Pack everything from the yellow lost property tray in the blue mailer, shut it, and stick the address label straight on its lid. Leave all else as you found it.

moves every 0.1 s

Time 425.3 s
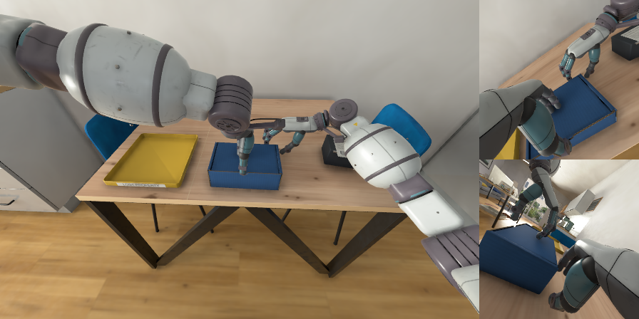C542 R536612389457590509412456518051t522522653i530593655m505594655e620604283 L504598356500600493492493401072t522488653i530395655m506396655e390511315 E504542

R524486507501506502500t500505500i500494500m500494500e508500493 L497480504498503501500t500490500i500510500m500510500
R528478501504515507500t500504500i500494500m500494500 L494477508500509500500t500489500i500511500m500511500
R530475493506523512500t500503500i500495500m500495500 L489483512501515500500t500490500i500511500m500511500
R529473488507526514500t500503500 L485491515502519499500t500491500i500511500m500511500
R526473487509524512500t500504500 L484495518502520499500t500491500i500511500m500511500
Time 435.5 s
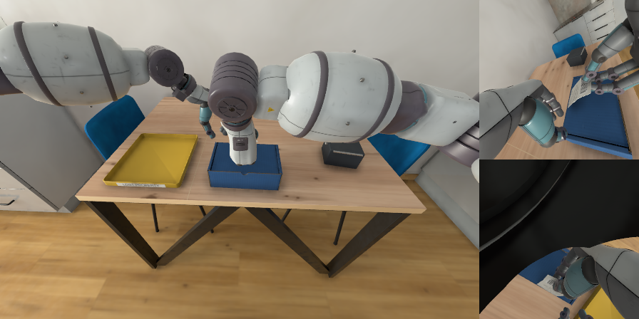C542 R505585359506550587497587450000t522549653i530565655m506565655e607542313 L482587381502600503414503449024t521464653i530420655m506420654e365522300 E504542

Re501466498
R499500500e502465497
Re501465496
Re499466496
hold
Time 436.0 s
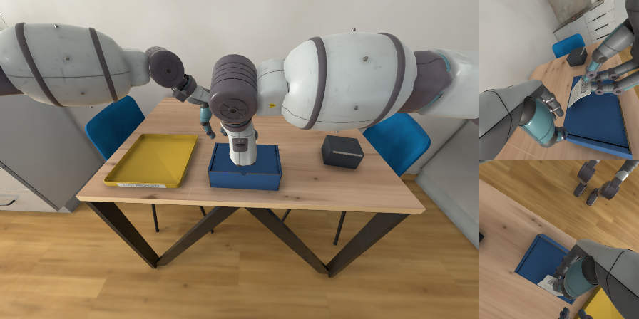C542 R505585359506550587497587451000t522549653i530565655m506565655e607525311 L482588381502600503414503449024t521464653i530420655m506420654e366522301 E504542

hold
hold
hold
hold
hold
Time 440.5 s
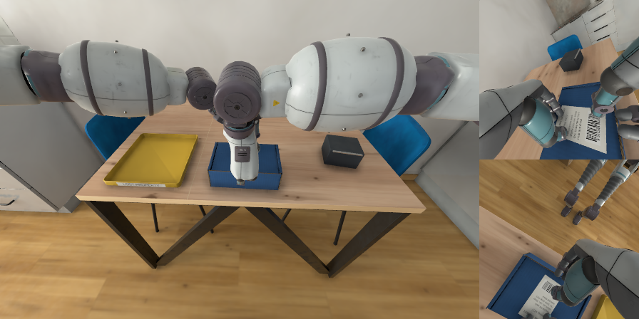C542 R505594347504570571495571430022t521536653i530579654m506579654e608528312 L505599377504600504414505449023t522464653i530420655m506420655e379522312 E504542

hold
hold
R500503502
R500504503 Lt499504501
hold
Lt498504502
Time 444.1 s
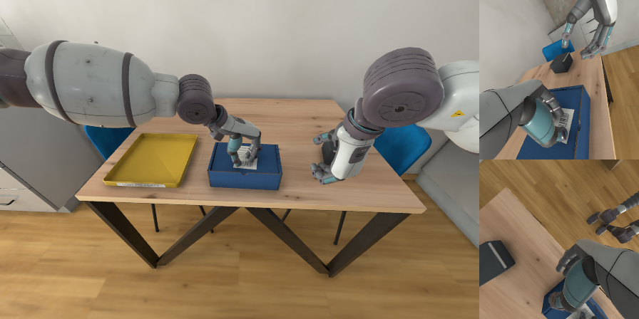C542 R555584343483558580512582444050t521523653i530593654m506593654e655530265 L505599358503600503414504449025t522465653i530420655m506419655e374519307 E504542

L514504502502501498500t501500500
R501500500 L509512502502500497500t500499500
L503512502501500497500t499499500
hold
Lt500497500
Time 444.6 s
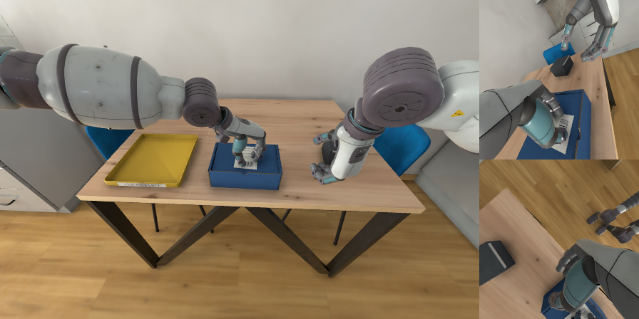C542 R555583343483557580512582444050t521523653i530593654m506593654e655530266 L509599359505600505414507449026t521467653i530420655m506419655e376520309 E504542

Lt501496500
hold
hold
Lt501495499
Lt501494499
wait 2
R501500502 Lt502494499
Lt502493499
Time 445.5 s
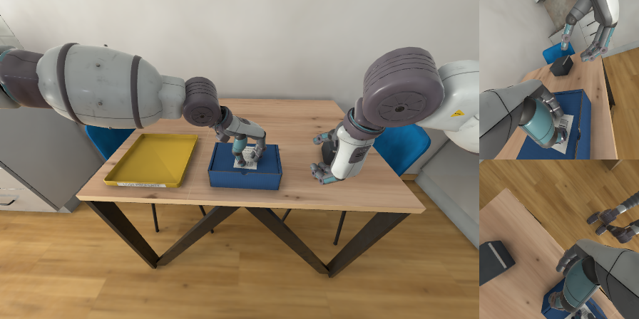C542 R555583343483557580512582444050t521523653i530593654m506593654e655530266 L508599359505600505414507449026t521466653i530420655m506419655e376520309 E504542

hold
Lt502493499
Lt502492499
L500502502t502496499i500496500m500496500
L499486502t502501499i500493500m500493500e494497495
L492469501t502508500i500490500m500490500e487491488
L478457496t500515501i500489500m500489500e477485478
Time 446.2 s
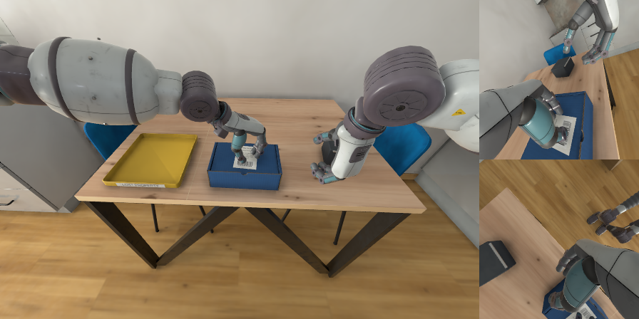C542 R555584343483558580512582444050t521523653i530593654m506593654e655530265 L507594358506600505414507449033t523466653i530413655m506413655e374518306 E504542

L464460490t499516501i500489500m500489500e466489469
L455467487i500492500e461494463
L451472488e461500461
L450474488e460503458
R500501500 L456476489e466504462
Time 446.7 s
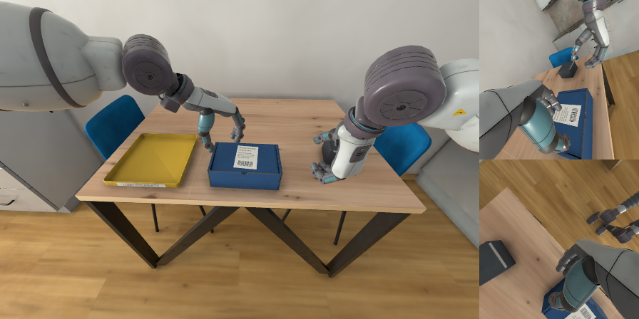C542 R555583343483558580512582444050t521523653i530593654m506593654e655530265 L486577353506600506414509449059t522482654i530402655m506402655e356516289 E504542

L465481490e475504470
L478488494
L490495498
L497499500
hold
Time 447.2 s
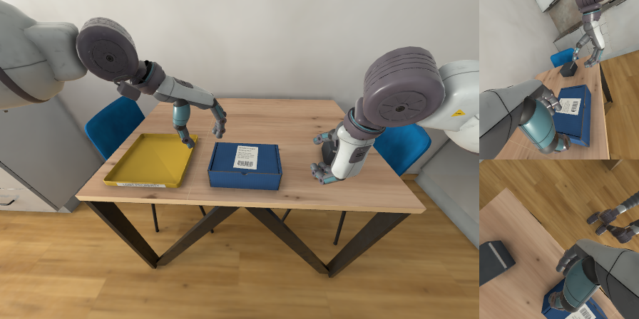C542 R555584343483558580512582444050t521523653i530593654m506593654e655530265 L476572351506600506414508449060t522482654i530402655m506402655e349517280 E504542

L500500500
hold
hold
hold
hold
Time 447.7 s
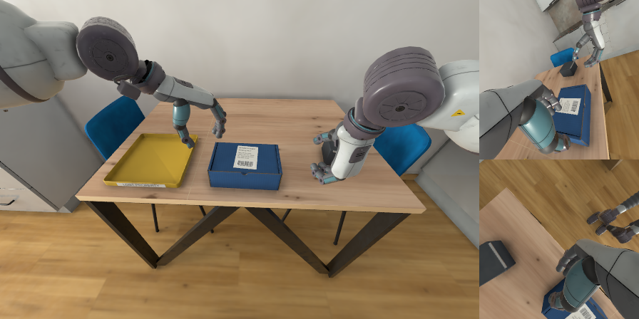C542 R555583343483558580512582444050t521523653i530593654m506593654e655530265 L476572351506600506414508449060t522482654i530402655m506402655e349517280 E504542

hold
hold
hold
hold
hold
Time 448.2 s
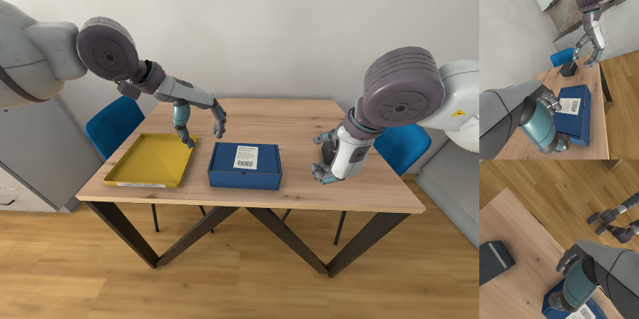C542 R555583343483558580512582444050t521523653i530593654m506593654e655530265 L476572351506600506414508449060t522482654i530402655m506402655e349517280 E504542

done
